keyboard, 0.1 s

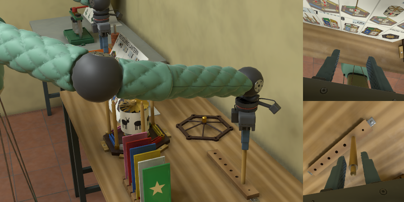R 259 750 1250, 0 100 0, -13 0 -99, 29. L -235 647 1923, 0 100 0, 33 0 -94, 50. Base. Camera 920, -2 43 90, 100 4 0

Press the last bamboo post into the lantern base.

R> x29
